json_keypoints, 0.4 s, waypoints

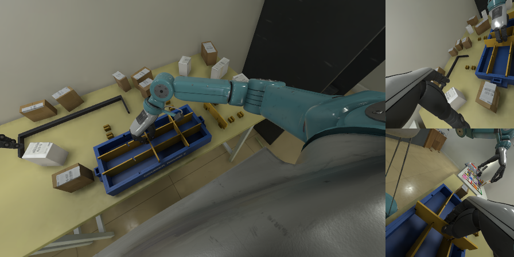R 428 -36 90, 0 0 -100, 0 100 0, 1, tips 16 39 125, 21 55 126, 4 56 126. L 468 310 216, 0 0 -100, -86 50 0, 96, tips 15 12 123, 21 -106 124, 4 -106 125. Base. Head -31 58. Camera 109 -36 604, 45 -27 -85, -52 -86 0
{"right": {"points": [428.2, -35.7, 210.1, 428.2, -46.4, 90.1, 428.2, -25.0, 90.1], "thumb": [15.5, 38.8, 125.1], "index": [21.1, 54.9, 126.2], "middle": [4.4, 55.6, 126.1]}, "left": {"points": [467.8, 310.3, 335.8, 418.0, 339.4, 215.6, 518.2, 280.8, 216.0], "thumb": [15.2, 12.0, 123.1], "index": [21.2, -105.6, 124.2], "middle": [4.1, -106.2, 125.3]}, "base": [0.0, 0.0, 0.000], "head": [-0.544, 1.013]}

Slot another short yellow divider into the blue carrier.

{"right": {"points": [431.6, -36.6, 211.6, 429.4, -46.0, 91.5, 429.4, -26.0, 91.6], "thumb": [16.5, 50.4, 120.4], "index": [20.1, 47.3, 122.5], "middle": [4.3, 48.5, 123.6]}, "left": {"points": [468.2, 310.0, 335.3, 418.4, 339.1, 215.2, 518.6, 280.6, 215.5]}, "base": [-0.1, 0.0, 0.000]}
